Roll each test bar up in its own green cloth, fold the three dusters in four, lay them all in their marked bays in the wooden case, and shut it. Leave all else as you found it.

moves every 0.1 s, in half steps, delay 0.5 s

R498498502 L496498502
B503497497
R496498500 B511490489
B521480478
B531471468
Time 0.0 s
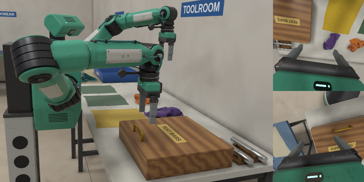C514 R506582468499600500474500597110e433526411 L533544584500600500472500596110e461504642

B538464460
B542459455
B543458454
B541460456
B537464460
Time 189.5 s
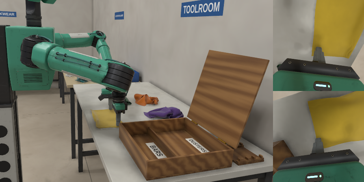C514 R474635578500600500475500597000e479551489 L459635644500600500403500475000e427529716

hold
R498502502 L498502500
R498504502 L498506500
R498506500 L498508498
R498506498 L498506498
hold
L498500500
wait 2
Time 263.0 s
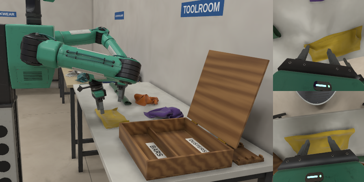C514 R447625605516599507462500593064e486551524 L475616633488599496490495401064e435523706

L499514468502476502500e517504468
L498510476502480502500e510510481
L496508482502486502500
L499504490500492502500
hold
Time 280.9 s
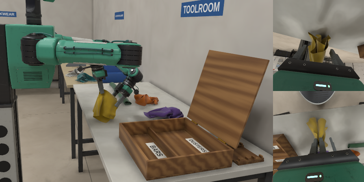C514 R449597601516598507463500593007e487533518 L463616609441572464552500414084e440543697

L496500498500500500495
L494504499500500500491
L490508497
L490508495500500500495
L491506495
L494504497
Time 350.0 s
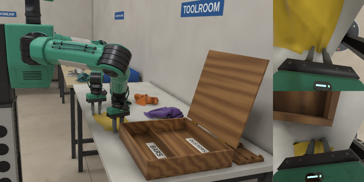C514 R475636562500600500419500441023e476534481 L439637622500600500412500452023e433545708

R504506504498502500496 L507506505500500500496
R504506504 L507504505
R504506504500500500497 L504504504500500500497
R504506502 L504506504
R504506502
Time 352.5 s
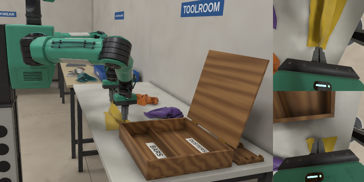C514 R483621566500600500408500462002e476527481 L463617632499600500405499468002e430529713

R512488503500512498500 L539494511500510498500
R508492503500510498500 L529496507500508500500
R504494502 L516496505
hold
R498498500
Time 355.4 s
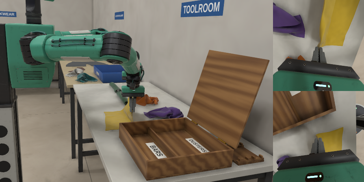C514 R492611568500600500401500485002e476523482 L490605638500600500401500488002e433524708

R478508498 L468514499
R470512497 L456520500
R465512495 L452522498500498500500
R465516495 L452526498
R468518497 L454528498500498502500e495506507
R468520497e502506504 L456530498e495508507
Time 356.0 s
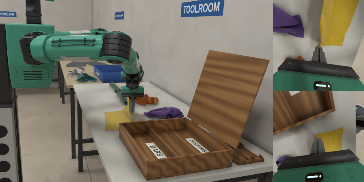C514 R491612568500600500401500485002e476523482 L488606637500600500401500488002e433524708

R470522497 L460530498500498500500
R472524499 L462532499
R472528499 L464536499500498500500
R474528498 L470536497
R478528498 L476534496
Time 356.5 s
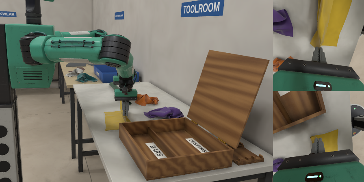C514 R483617567500600500401500485002e476526481 L476613637499600500401499487002e430527712

R484528497 L478536498
R484530497 L480536500
R486530497 L484534499
R488528499 L486532499
R490522499 L488526499
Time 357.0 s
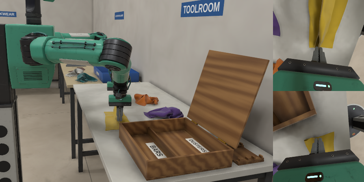C514 R476624566500600500401500485002e476529482 L467623636500600500401500485002e429531714

R492514499500500500510 L490518499500500500510
R492506499500500500508 L492508499500500500508
R494502499500500500508 L494504499500500500516
hold
L498498500
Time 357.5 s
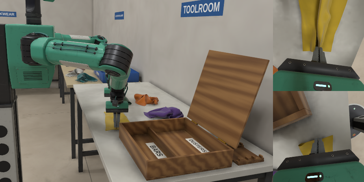C514 R472632566499600500401499485002e477534483 L463632636499600500401499485002e429537713

hold
R496498500500500498510 L496498500500500500510
Re502496504
R494496501500500500505 L496496500500498498505
R490482499500502500500 L490482499500496498500
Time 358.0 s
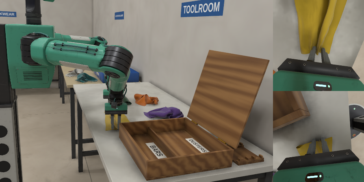C514 R471634565499600500401499485020e477535483 L462634635499600500401499485020e429539713

R484468499500506500505 L484468497500496500505
R482454500500510500500 L484454497500492500500
R484450499500512500500 L486448499500488500500e497468508
R488452503500512500500e497472494 L492450501500486502500
R493456511502514498500 L500456504500484502500
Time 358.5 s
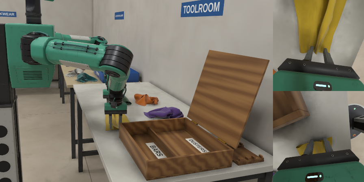C514 R471633565500600500401500485035e477535483 L461634635500600500401500484035e429538713

R496460518502516498500 L509460507500480502500
R492462523502518498500 L513462509500478502500
R490462527500522498500 L517462509500476504500
R491460533502524498500 L519462510502472504500
R489462537502524498500 L521464510502470504500
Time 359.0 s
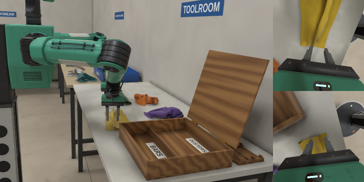C514 R468622565500600500400500495040e476530480 L459622635499600500403499475040e428532715

R487466539502524498500 L523464512500470504500
R488468541502526496500 L523468512500468504500
R488472541504526496500 L525472512500468504500
R488476543504526496500e516486545 L523476508500468504500
R488480543502526498500 L521480508500468502500
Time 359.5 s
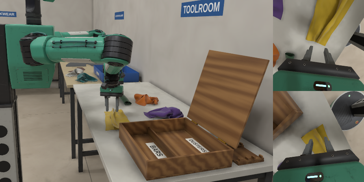C514 R466611572503600502401502514040e477526484 L463612637497600500412497453040e426527716

R490484543502526498500 L519486508502468502500
R488490541504526498500 L517490507502470504500
R488496541504526498500 L514494503502470504500
R488498545504528498500 L514498499502468504500e511496487
R486500549504530496500 L512500497502468504500
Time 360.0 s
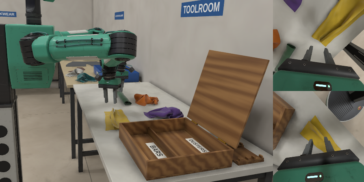C514 R463604584507600502408505538040e482522495 L470604640493600499430494429040e426524716

R487502551504530496500 L512502495504466504500
R485502556506530497500e508506566 L511504493504466504500
R485502558506532497500 L513504491504466504500
R485504558506532495500 L513502489504466504500
R485504556506530495500 L511502489504466504500
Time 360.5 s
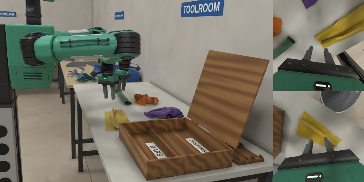C514 R461603596509600503420506560040e485522508 L475603641490599499453494412040e427522715

R487502551504530498500 L511502487502468504500
R486502549504528498500 L509502487502470504500
R488502545504524498500e496508551 L509502489502472504500
R489502539504522498500e494506547 L509502491504476504500
R491502531504518498500e497506532 L505502491502480502500
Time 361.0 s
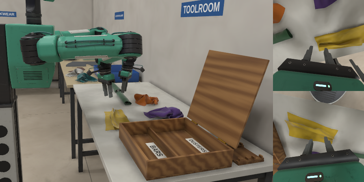C514 R457604611514599503441506581040e487524526 L479604639486599499484497401040e431522711

R492500523504514498500 L503500494502484502500
R495500512 L502498496
hold
hold
R498498498
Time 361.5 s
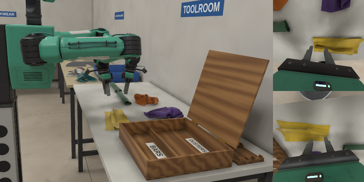C514 R455605623517599502462504592040e487526541 L482605636483599498510499400040e434524707

hold
hold
hold
R498500496 L498500496
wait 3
R499498492500494500500 L496496500500508498500
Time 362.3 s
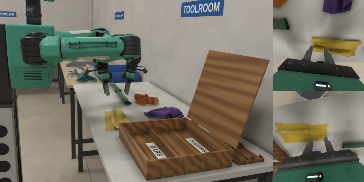C514 R454605626517598503466503594040e486527545 L482605636483598497515500401040e435523706

R501496484498484500500 L492496503498516498500
R502496478496478502500 L490496503498522498500
R502496476496476502500 L488496503498526496500
R504496474496474500500 L486494505496528496500
R503494470496472500500 L487494507496530498500
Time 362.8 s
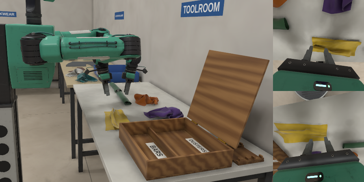C514 R454605625517598503466503594040e486527544 L482606636483598497514500401040e435523706

R503494470496470500500 L487496507496532498500
R503494468496468502500 L484496505496534496500
R503496466496466502500e499488466 L484496505496536496500
R503496466494466503500 L484494505496538496500
R503494466494466501500 L484494505496538496500
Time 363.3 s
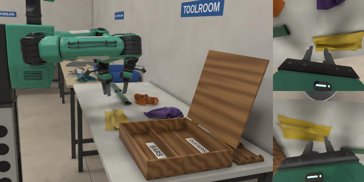C514 R455605619515599503446505584040e487526538 L480605637485599498492497400040e433523708

R505494465496466500500 L485494507496538496500e491498511
R505496465496464502500 L482496506496538496500e491492509
R503496464494464503500 L484496503496536496500e493496507
R503496466494466501500 L484496501498536496500e493504509
R505496467494466501500 L486496501496536496500
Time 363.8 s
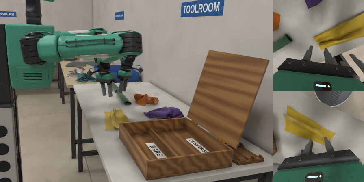C514 R456604611512599504423507564040e487523529 L476604639487599499459493409040e430524712

R505498469494466503500 L486498501496536496500
R503498470496468502500 L488498499496534496500
R503500472496470500500 L488498497498532498500
R503500472498468500500 L488500497500532498500
R503502472498468502500 L488500497500534498500
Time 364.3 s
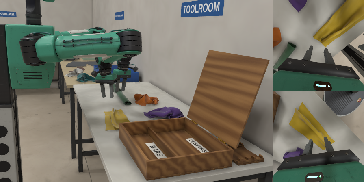C514 R458603601510599503407508535040e487521518 L472603640490599499430492429040e428523715

R503504470498466502500e491496471 L488502495498534498500
R503506470496466502500 L488502495498536498500
R503506472496464502500 L486504497500536498500
R505508471498464500500 L486504495500536498500
R505508469498464500500 L486506495500536498500
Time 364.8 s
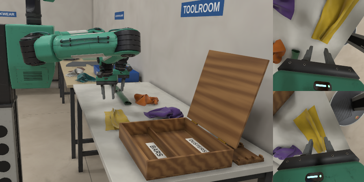C514 R460603594507600503400507505040e485520510 L470603640492600499411493455040e426524716

R503510470498466502500 L488506495498538498500e502502498
R503510472498466502500 L488506495498538498500e502500498
R504510474496466502500 L487506493498536498500
R504510474496466500500 L487508493500536498500
R504510474498468500500 L488508495500536498500
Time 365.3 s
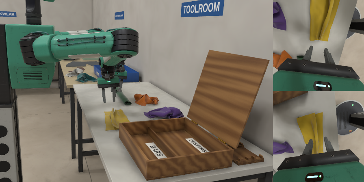C514 R461605586505600503404505472040e483520501 L467604639493600500401494487040e426525717

R504510476498470502500 L488506495498536498500
R502508478498474502500 L488506495498534498500
R502508480498476500500 L488508495500532496500
R500506482498478500500e495494486 L488508495500532498500
R501506484498480500500 L488506495498530498500
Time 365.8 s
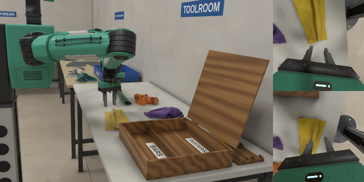C514 R463608579502600502418503443040e481521493 L464607637495600501402495521040e426525717

R501504486498482500500 L490506495498528498500
R501502490498486502500 L490506497500528498500
R499500494 L492506497500526498500e504496496
R498500498500498500500 L492506497500522498500
L492504497500520498500
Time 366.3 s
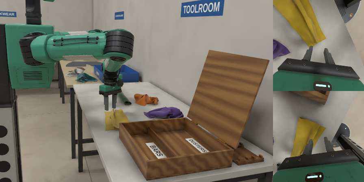C514 R464611573500600501433501426040e479521488 L461609636497600501414497551040e426527717

L492504497500518500500
L494502497498516500500
L494502499498512500500
L496500498500506500500
hold
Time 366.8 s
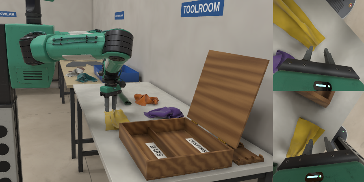C514 R464612571499600500440500420040e478521486 L459611635499600501428499569040e426526717

L498498500
hold
hold
hold
hold
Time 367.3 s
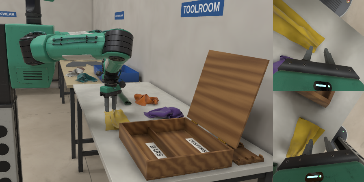C514 R464612571499600500439499420040e478521486 L458612634499600500436499577040e426527717

R498498502
hold
L498500502
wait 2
R496506500500492500500 L494512497500510498500
R496514498500484500500 L489528493500518498500
R496520498500478500500 L485542491500524500500
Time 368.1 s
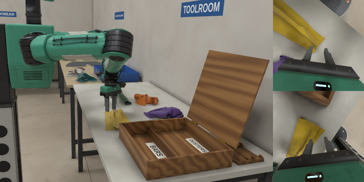C514 R464611571499600500439499420040e478521486 L458612634499600500436499577040e426527717

R494524499500474498500 L485548491500528500500
R494526501500470498500 L485552491500530500500
R494528501500468500500 L485550491500530500500
R494528499500466500500 L487540493500526500500
R492530499500466500500 L490530495500518500500
